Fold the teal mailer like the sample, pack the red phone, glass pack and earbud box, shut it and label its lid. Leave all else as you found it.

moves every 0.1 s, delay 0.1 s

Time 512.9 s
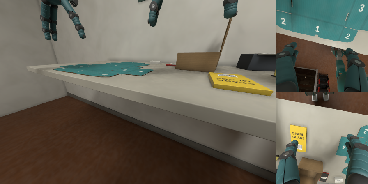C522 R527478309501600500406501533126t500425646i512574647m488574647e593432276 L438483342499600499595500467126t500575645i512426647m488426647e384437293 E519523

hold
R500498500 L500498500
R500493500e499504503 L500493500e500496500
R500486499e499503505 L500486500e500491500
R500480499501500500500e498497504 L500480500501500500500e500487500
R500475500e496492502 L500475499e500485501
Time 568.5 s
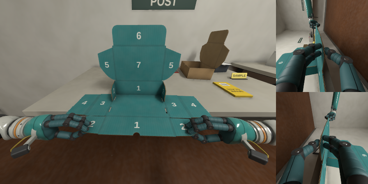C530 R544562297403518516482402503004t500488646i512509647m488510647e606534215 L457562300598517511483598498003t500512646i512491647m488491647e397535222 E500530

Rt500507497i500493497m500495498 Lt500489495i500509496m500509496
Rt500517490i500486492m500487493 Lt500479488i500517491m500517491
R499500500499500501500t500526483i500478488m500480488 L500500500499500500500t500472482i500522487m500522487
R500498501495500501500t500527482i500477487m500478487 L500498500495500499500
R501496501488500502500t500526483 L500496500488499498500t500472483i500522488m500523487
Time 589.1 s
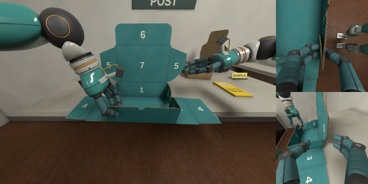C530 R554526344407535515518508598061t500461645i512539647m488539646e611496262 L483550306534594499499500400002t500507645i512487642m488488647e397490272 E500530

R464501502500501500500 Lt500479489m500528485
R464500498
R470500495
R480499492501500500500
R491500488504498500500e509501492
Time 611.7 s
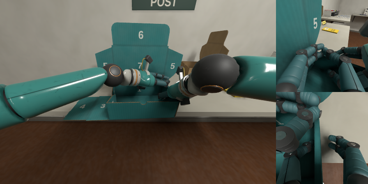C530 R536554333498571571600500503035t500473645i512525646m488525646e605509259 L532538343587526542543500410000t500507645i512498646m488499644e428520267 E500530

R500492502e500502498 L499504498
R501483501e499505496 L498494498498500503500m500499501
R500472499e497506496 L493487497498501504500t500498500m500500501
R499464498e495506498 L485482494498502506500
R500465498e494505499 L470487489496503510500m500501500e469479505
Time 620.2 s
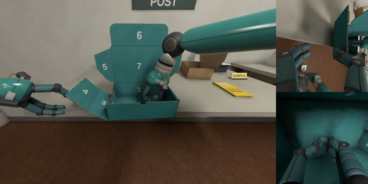C530 R513558334473596508404473491000t500499641i512501643m488500645e584487281 L438546316559566546573431505062t500540646i512461647m488461646e364483231 E500530

Ri500483493 L528484520500500492500
L530486519500500494500
L531489519501500495500
Rt500519487i500483492 L532492519501500495500
L533495517t500502500
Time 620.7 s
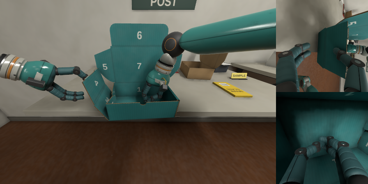C530 R513558334473596508404473491000t500500642i512501643m488500644e584487281 L453537326567557546563423504061t500539646i512461647m488461646e370489241 E500530

Rt500514491i500488495m500487493 L534499514
Rt500508495i500493498m500492496 L535503511
Rt500502498i500497500m500497498 L533506507499500505500
Rt500496501i500502502m500502500 L528509504499500512500
Rt500499500i500500502m500499500 L521513503499500518500
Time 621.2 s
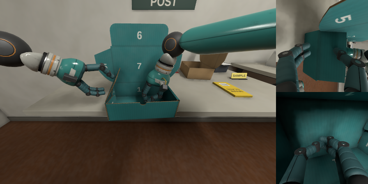C530 R513558334473596508404474491000t500499642i512501643m488501645e584487281 L472537332568557546563422504062t500540645i512461647m488461646e380495253 E500530

Rt500511494i500492497m500490495 L514519502498499523500
Rt500520487i500484492m500482489 L508521502498499520500e522507518
Rt500521487i500483492m500482489 L504521501499500511500e516516505
L501517501500500505500e509517498
Rm500483490
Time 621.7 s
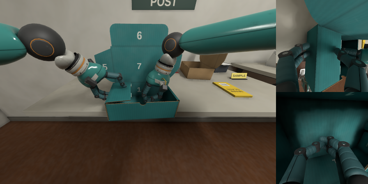C530 R513559334473596508404473491000t500500641i512501643m488500644e584488281 L478546333547576545583445505063t500541645i512461647m488461646e391499263 E500530

hold
L500502500499500500500t500499500
hold
hold
Rt500515490i500486494m500486492 L500501501
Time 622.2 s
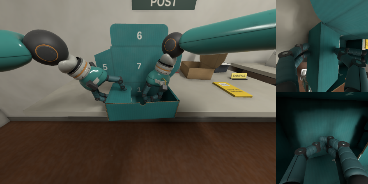C530 R513559334473596508404473491000t500501641i512501643m488500644e584487281 L478548333546576545584446506063t500541645i512461647m488461646e392501262 E500530

Rt500509494i500491497m500490495 L500503501500500502500i500505500m500505500
Rt500504498i500496500m500495498 L500506500501500506500t500500501e505506501
Rt500498501i500500502m500500501 L500508500502499509500t500499500i500505500m500505500e510511502
Rt500494502i500504503m500503501 L501508499501499512500t500499500i500505500m500499500e514512504
Ri500504503m500503501 L501508500501499515500t500500499i500505500m500498500e518512507
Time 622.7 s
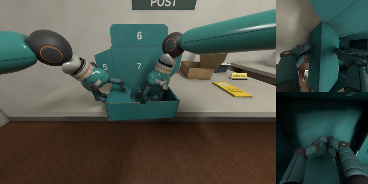C530 R513558334473596508404474491000t500498642i512502643m488501645e584487281 L478549333539579547589454505060t500542646i512465647m488465646e394503263 E500530

Rt500505497i500496499m500495497 L501505501501499517500t500499500i500505500e521510509
Rt500515491i500488495m500486492 L500504500500499518500t500499500i500505500e523509511
Rt500520487i500483492m500482489 L500503501500499518500t500499501i500505500e525508511
Rt500519488m500483490 L500504501500499517500i500505499e523507509
Ri500484493 L499504501501500513500i500505500e518506506
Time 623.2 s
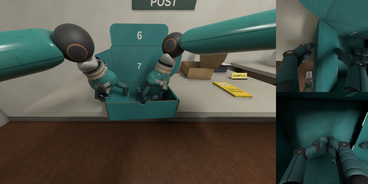C530 R513559334473596508404473491000t500500640i512501642m488499644e584488281 L478551332513586549598482506058t500543645i512472647m488463646e405508267 E500530

Rm500484491 L498505501501500511500i500505500e513506503
L498505501501499509500i500505500e512506502
Rt500518489i500483493m500483491 L499504500503500508500i500505500e510508498
Rt500515490i500486494m500486492 L498505500506500506500i500505500e505514492
Rt500510494i500491497m500490495 L497505499510500504500i500505500e502519486
